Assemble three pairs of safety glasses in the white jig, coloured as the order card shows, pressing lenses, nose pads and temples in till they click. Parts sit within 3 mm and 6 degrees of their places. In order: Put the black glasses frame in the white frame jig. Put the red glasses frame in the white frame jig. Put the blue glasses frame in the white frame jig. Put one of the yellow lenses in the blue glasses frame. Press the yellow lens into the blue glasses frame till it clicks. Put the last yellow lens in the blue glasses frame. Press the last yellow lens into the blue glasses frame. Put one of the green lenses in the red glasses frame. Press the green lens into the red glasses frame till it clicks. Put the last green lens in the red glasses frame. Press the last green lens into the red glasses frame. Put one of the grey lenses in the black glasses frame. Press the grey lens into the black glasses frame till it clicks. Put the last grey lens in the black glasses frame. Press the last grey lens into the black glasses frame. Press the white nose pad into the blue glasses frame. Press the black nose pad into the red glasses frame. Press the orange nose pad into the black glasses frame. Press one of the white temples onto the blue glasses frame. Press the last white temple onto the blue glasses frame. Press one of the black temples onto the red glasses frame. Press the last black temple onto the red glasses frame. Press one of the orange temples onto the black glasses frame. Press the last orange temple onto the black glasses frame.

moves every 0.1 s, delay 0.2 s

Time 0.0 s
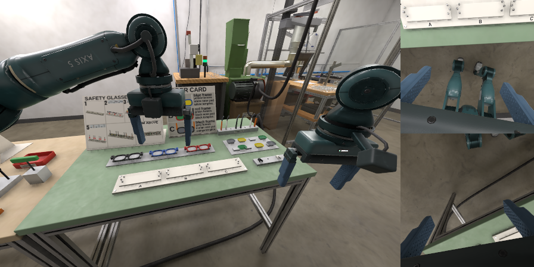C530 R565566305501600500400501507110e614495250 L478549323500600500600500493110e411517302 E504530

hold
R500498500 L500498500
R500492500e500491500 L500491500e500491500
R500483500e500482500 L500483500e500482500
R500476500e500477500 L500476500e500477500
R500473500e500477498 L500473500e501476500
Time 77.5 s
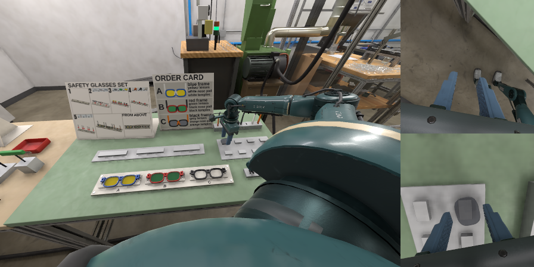C542 R538627376500600500473500596050e592550330 L370602261500600500582500557032e377539187 E460542

hold
R500500500500500500482
hold
hold
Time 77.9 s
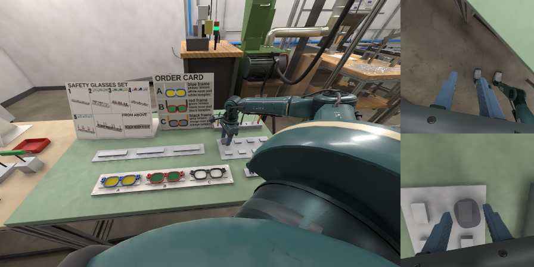C542 R538628376500600500473500596050e591550330 L370602261500600500582500557032e377539187 E460542

hold
hold
hold
R500496500500500500493
R499490498
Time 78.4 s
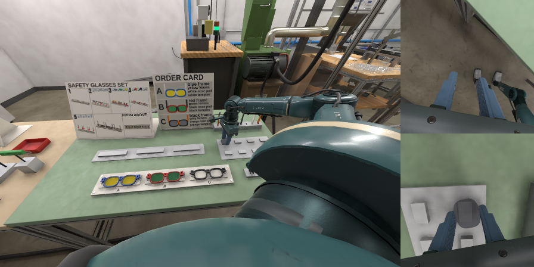C542 R538628376500600500473500596037e591550330 L370602261500600500582500557032e377539187 E460542

R492484488500501500504
R484480475500502500500
R477484464500503499500
R473490457499505500500
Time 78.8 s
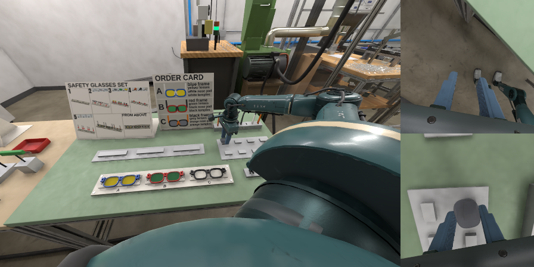C542 R535624373500600500474500597037e592549329 L370602261500600500582500557032e377539187 E460542

R470497454499506500500
R470499454499506500500e491504507
R470500453499505500500
R470500454499505500500
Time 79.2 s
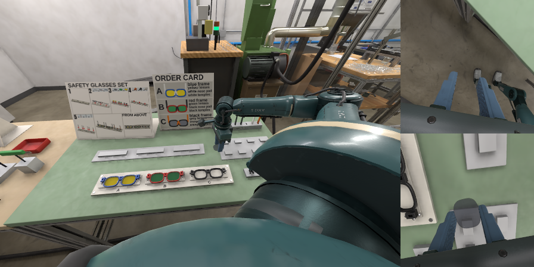C542 R523620355500600500481500598037e592549329 L370602261500600500582500557032e377539187 E460542

R471503453499506500500
R472505456499505500500
R478507466499503500500
R484509476
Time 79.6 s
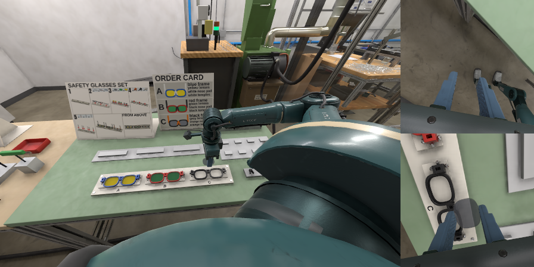C542 R511621336500600500489500599037e586553334 L370602261500600500582500557032e377539187 E460542

R492506488500501500500
hold
R500500500
hold
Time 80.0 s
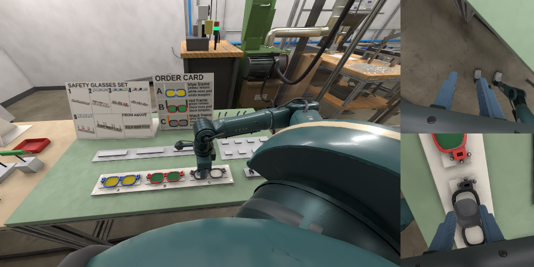C542 R505623328500600500491500600037e579559336 L370602261500600500582500557032e377539187 E460542

R499501500
R497505500
R494510500
R495509500
R498506501
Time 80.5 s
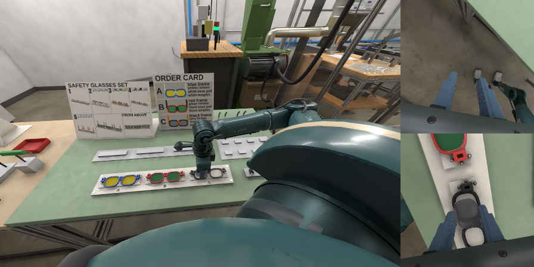C542 R504625328500600500491500600037e578560337 L370602261500600500582500557032e377539187 E460542

R500503501
R500502500500500500514
R500501500500500500506
hold
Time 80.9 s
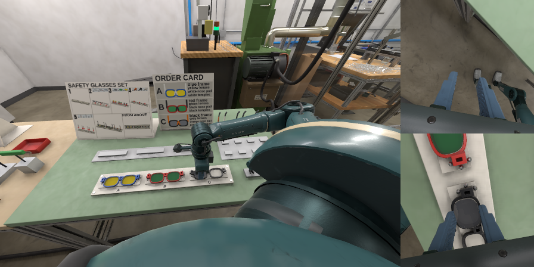C542 R503627328500600500491500600037e576562337 L370602261500600500582500557032e377539187 E460542

hold
hold
R500497500
R500495499500500500484
R500496500
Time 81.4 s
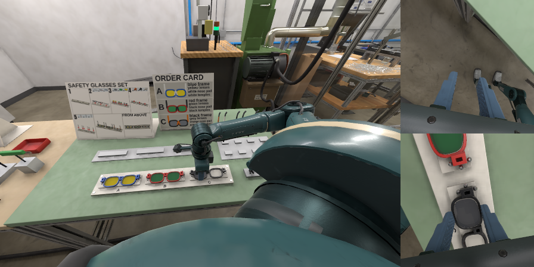C542 R503627328500600500491500600043e576562337 L370602261500600500582500557032e377539187 E460542

hold
hold
R500500500
R500502500
R500504500
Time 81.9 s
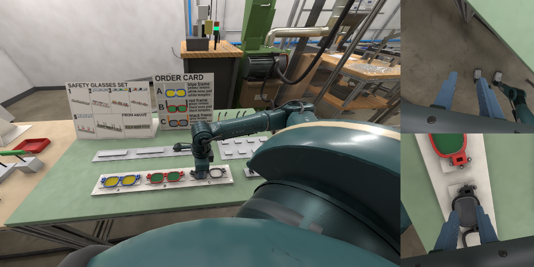C542 R503626328500600500491500600027e577561337 L370602261500600500582500557032e377539187 E460542

R500505500
R500504500
R500503499
R500503499
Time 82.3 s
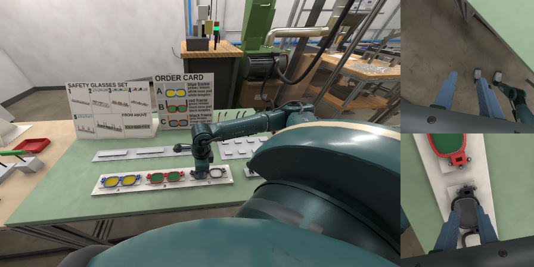C542 R503627328500600500491500600027e576562337 L370602261500600500582500557032e377539187 E460542

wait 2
R500497499
R502491500
R514483506
R529479512
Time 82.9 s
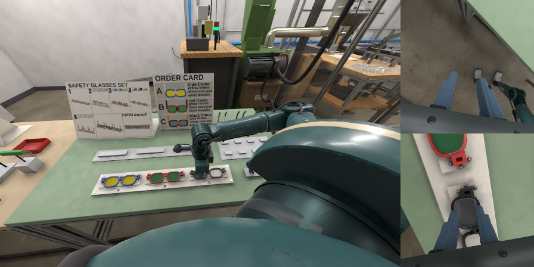C542 R503627328500600500491500600027e576562337 L370602261500600500582500557032e377539187 E460542

R542483517
R549491519500501500523
R552497520
R552499520
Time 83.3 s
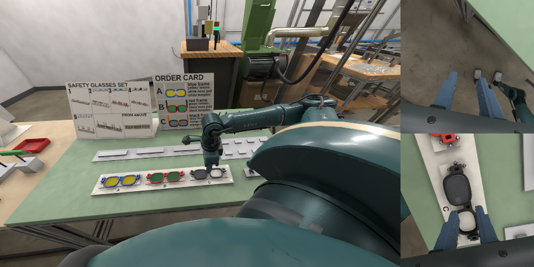C542 R514620332500600500491500600027e587553332 L370602261500600500582500557032e377539187 E460542

R553500522500501500500
R553501522e526470467
R553501522
R553501522501501500500
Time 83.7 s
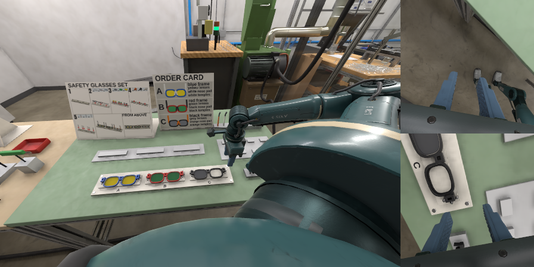C542 R536619340500600500493500600050e603538319 L370602261500600500582500557032e377539187 E460542

R553501522
R552501521
R553501521500501500500
R554501522e505494487
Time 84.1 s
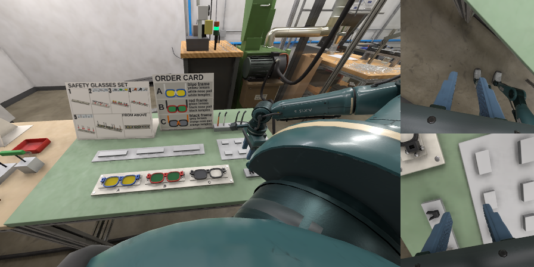C542 R559619349500600500494500600050e609528307 L370602261500600500582500557032e377539187 E460542

R552502522e504499491
R550505521e502501496
R541508517e501502499
R528510511
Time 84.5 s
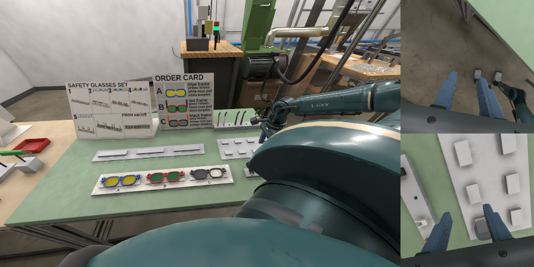C542 R581619357499600500495500600050e611525302 L370602261500600500582500557032e377539187 E460542

R513506506
R505502502501500499500
R500500500
hold
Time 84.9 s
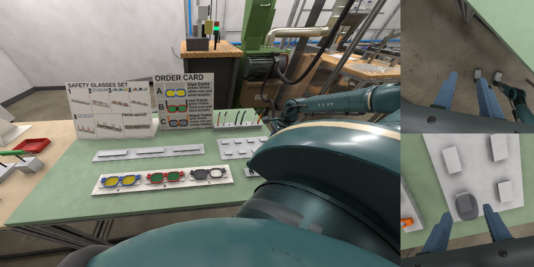C542 R594622362500600499494501600050e611526303 L370602261500600500582500557032e377539187 E460542

R499502500
R499509499500501500500
R499515499
R499514499500501500500
